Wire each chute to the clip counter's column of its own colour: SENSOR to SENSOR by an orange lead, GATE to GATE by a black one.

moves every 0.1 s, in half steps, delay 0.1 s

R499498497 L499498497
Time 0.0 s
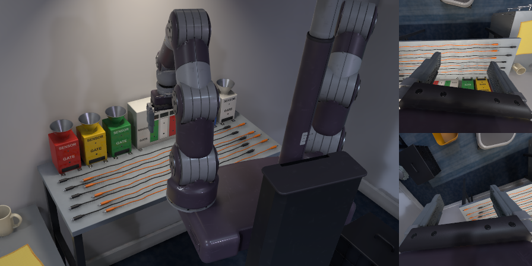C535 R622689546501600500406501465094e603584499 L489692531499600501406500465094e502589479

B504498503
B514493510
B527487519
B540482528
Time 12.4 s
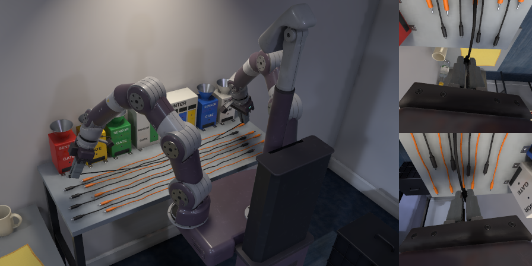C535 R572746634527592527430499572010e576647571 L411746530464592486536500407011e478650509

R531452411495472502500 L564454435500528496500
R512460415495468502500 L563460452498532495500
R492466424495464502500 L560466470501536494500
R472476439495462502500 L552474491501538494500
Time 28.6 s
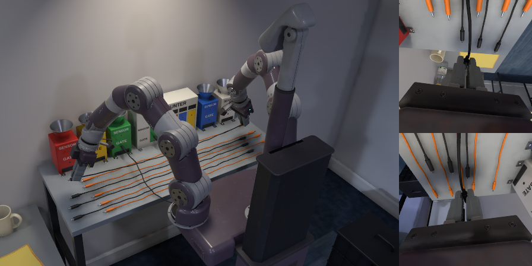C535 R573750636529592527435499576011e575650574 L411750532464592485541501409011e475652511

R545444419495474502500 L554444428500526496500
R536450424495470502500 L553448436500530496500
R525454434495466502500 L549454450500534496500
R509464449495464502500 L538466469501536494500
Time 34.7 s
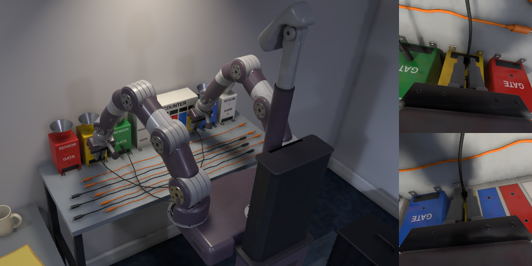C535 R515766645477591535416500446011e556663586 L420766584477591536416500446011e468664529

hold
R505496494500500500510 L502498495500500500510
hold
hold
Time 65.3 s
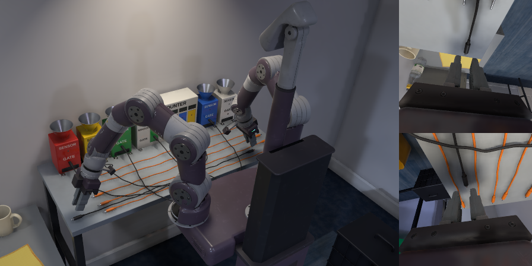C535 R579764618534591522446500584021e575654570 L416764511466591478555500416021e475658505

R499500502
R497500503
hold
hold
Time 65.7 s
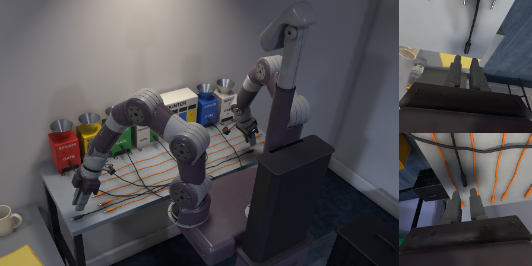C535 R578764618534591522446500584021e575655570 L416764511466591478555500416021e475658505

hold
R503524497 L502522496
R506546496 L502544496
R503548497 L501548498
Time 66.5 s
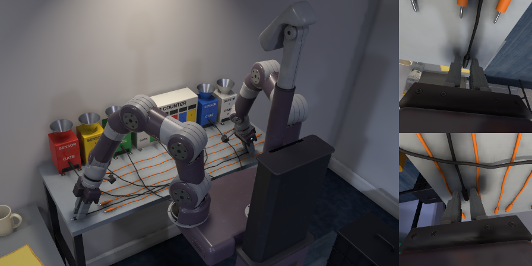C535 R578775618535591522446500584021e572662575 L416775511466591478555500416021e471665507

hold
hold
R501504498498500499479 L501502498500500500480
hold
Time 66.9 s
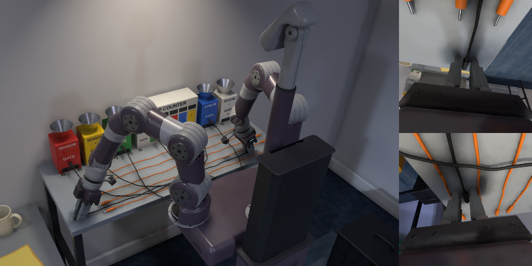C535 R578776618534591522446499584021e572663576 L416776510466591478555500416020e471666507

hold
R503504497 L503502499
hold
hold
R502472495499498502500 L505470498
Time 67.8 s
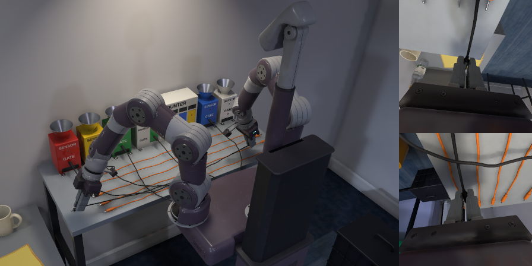C535 R579762616532592524442499581011e576655568 L417762510465591480550501414011e476658504

R516398470495472502500 L519396482502530495500
R516412474495466502500 L526410490501534494500
R517426481495464502500 L535426500500536496500
R516444494495462502500 L545444516500538496500
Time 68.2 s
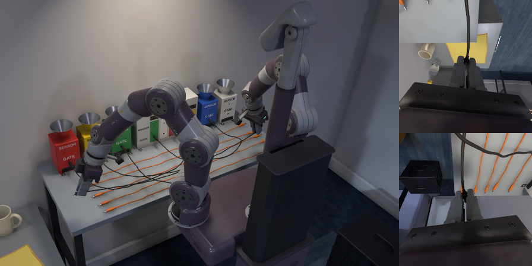C535 R581742610525593529425499566011e585642550 L422742507464593489530500405011e490644496

R515458505495462502500e512492473 L553456533501540494500e549464485
R515470515497462503500e506496487 L560470547501538494500e539468491
R513480521497462503500 L563482559501538494500e537480490
R512488527497462503500e500498500 L570490569501540492500e533488491
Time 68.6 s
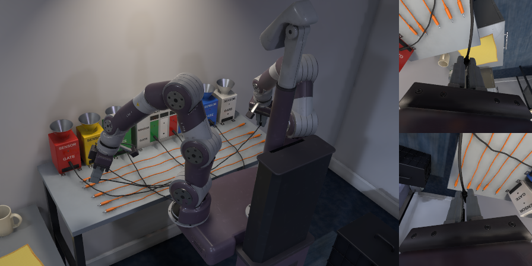C535 R585734612515594531410500543011e589639541 L434734514465594498503499400011e501637492

R511494534497464501500 L577494574501540492500
R510500537497464501500 L579502579501538494500
R508506541497462501500 L575506586501538494500
R506510546498464499500 L572510589501538494500
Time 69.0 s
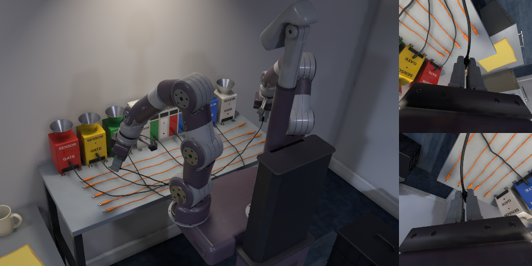C535 R587734619505595530402500517011e589639545 L449733530469595507476499403011e507636490

R503514547498466499500 L569514590502536496500
R498516548500468500500 L567518591503534497500
R495520550502468501500 L563520594503532497500
R494522552504470502500 L559524594503530499500
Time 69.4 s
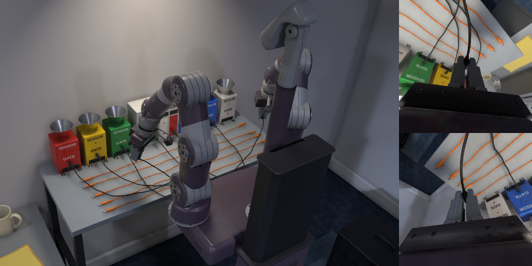C535 R587737629498596529400500493011e589640556 L463737549473595514452499412011e506637495

R491526555504472500500 L554528594503530499500
R488528556504474500500 L549532596504528500500
R485532557505476502500 L546532597505526502500
R483534558505478502500 L544534598505524502500
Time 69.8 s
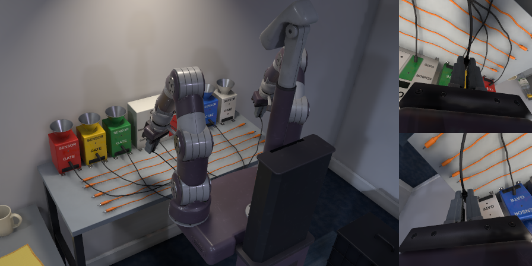C535 R585743641492595530404500473011e590645568 L474743570475595520436499423011e503640508

R482534560508478501500 L540536597505524502500
R478536563507478503500 L535538599507524503500
R475538566507478503500 L530540599509522504500
R472540567509480504500 L522542598509520504500
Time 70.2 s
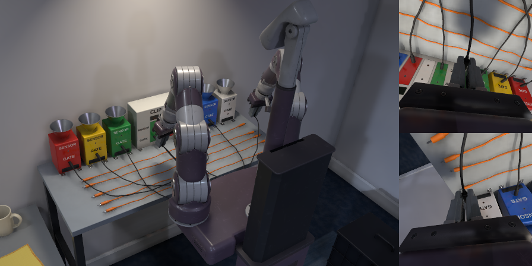C535 R581751655485594531409500458011e590652581 L482751591476593526424499435011e504647525

R469538565511482505500 L512540591509520504500
R468534556509486504500 L500534572509516504500
R471526544509492504500 L492526553509510504500
R482512525505496502500 L492514527
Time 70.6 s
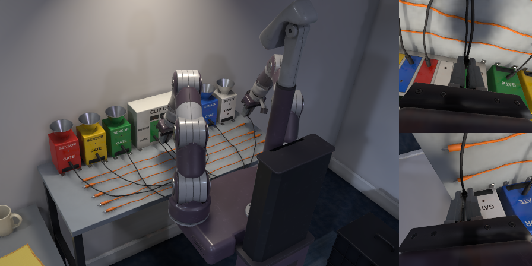C535 R575759668479592534415500447011e589663593 L484759608477591534417500445011e504657539

R493500506504498502500
L500496500502502501500
hold
hold
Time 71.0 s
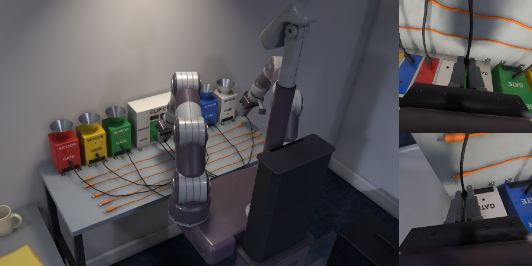C535 R574760670477591536416500446011e588666595 L483761611477590536416500446011e503659541

L499500497
hold
R499496497
R500494496
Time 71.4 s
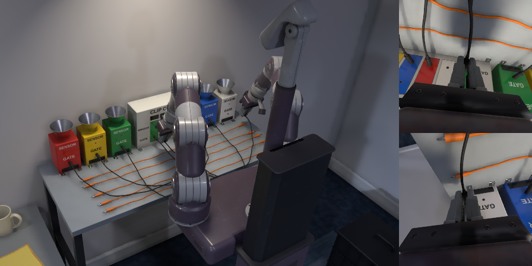C535 R574760671477591536416500446011e588666596 L483761611477590536416500446011e503660541

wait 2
R499498497
hold
R486500492e494508495 L510502507e505516502
R465508480 L530508526
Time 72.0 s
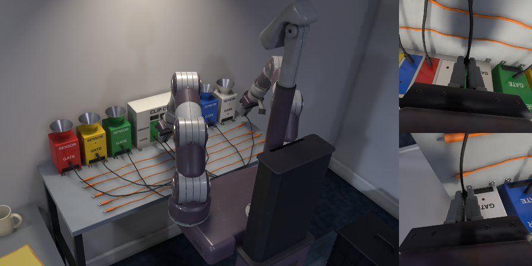C535 R574760670477591536416500446011e588665595 L483761611477590536416500446011e503660541

R453514479 L536516538
R455520488 L526520540
R465522500 L509522535
R476514509 L496514529
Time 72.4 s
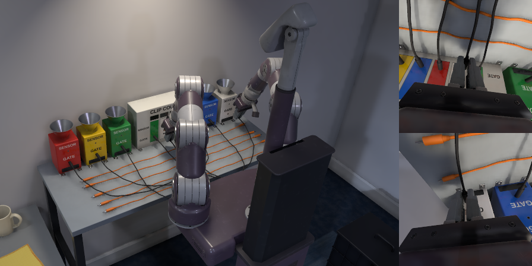C535 R566763668478591536416500446011e584667594 L489764618477591535416499446011e506666546

R485502513 L488504521
R489498510 L490500513
R491496509500500500500 L491498509
R494498508 L492498507
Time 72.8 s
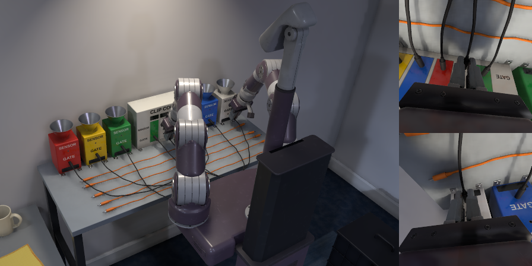C535 R562766670477591536416500446011e582669597 L487766623477591535416500446011e506669549

R491498509 L491498509
R491498509 L491498509
R491498509 L492498512
hold
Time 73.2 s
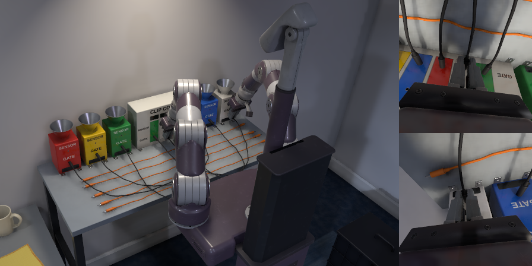C535 R561766672478591535416500446011e581671598 L486766625477591535416499446011e505671551

R495498506
hold
hold
R491498511 L492498514
R486498518 L489496519
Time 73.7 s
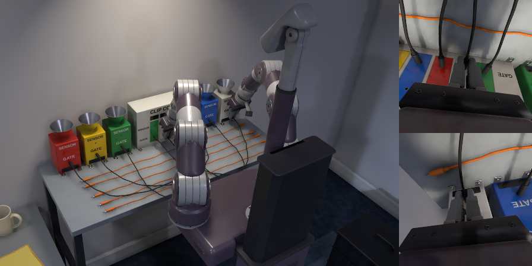C535 R561766672478591535416500446011e581671599 L486766625477591535416499446011e505671551

R485498519 L488496521
R487498520 L488498521
hold
hold
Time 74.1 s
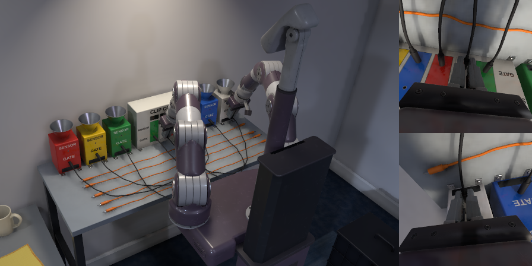C535 R560766674478592534416500446011e580672600 L485766626477591534416499446011e504673552

R494498508 L496498509
R497498501 L501498503
R500498496 L503498499
R501498494 L503498497
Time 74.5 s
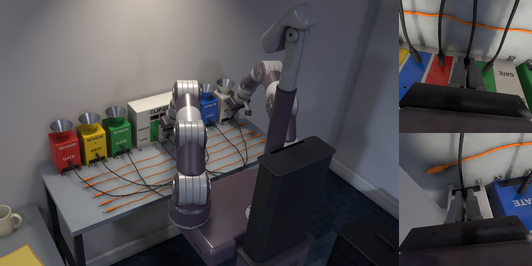C535 R560766674478591535416500446011e581672599 L485766626477591535416499445011e504672552

L503498497
hold
hold
R501498494500500500510 L503498497501502498510
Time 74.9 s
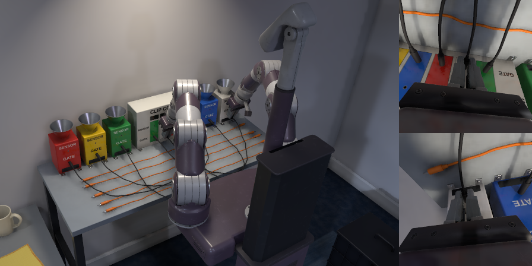C535 R560766674478591536416500446011e581671599 L485766626476591535416499445011e504671551

hold
hold
R501496498
R503480493498502499500 L502484490498496499500
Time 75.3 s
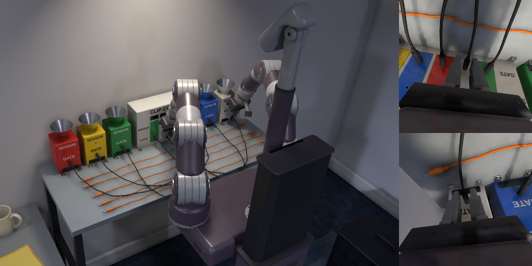C535 R560766673478591536416500446021e581671598 L486766626477591536416500446021e505671551

R508452482495510498500 L510454483495490496500
R521438463493518497500 L514438458494480495500
R537446442493528497500 L510448423494472495500
R549462430495532496500 L504464399495468496500
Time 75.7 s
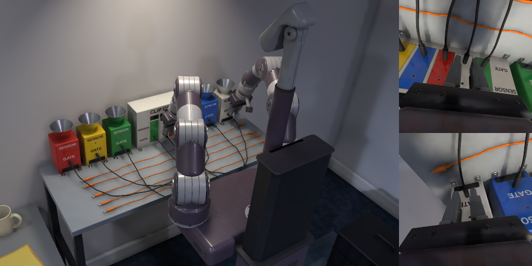C535 R562758670481592534412500452021e582665594 L487759622477592532420500440021e506666547

R553474425495532496500 L499474385495468496500
R555482426495530498500 L496482382495468498500
R557486427494530499500 L494486381495470498500
R557488427494530499500 L493488383495470498500
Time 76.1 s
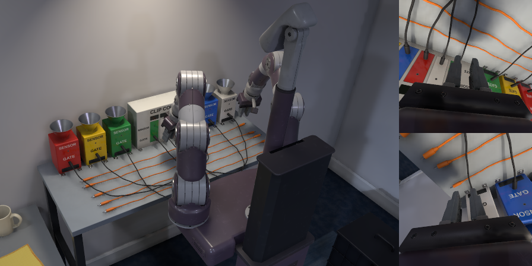C535 R573752655490593535404500473021e585655582 L487753600473593524436501423021e507654534

R557488427495530498500 L491488382495470496500
R556490429495530498500 L488490381497470497500
R554490432495530498500 L483492381496468498500
R553492436496534498500 L478494383496466498500
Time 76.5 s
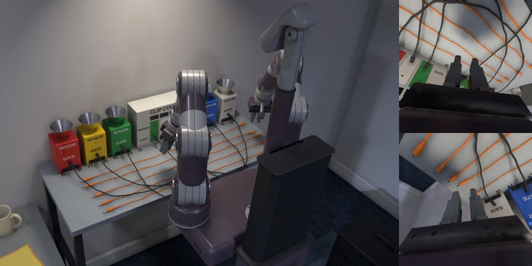C535 R585750640498594533400499494021e588648571 L486750576471594517453501412021e508647518

R551494440496536498500 L470494386496464498500
R549496445498538499500 L462496389496462498500
R542498455498538499500 L454498396497460501500
R536502468501540498500 L446502406499460502500
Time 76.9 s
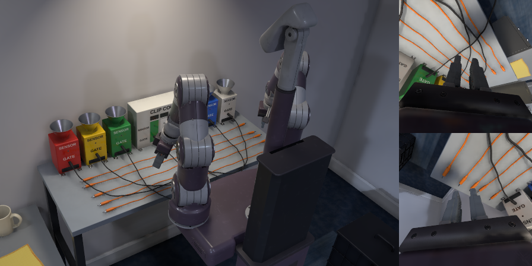C535 R595749628506595531402499519021e590645562 L480749553470595508477501403021e507643504

R530504478501540498500e500496496 L439504416498460504500
R524506491502540496500e499498508 L432506428498460505500
R517510501503538497500e495506515 L426508440497460507500
R510514507504538495500 L422512450497460507500
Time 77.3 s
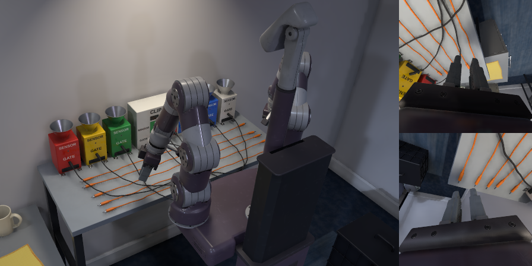C535 R602750623515594529411500546021e591645560 L467750536467594499505501400021e505642498

R509516509504538495500 L422516454497460507500
R508522510504538495500 L427522457497462507500
R507532510504538495500 L433530459496462509500
R505542509504536495500 L444538468496464509500
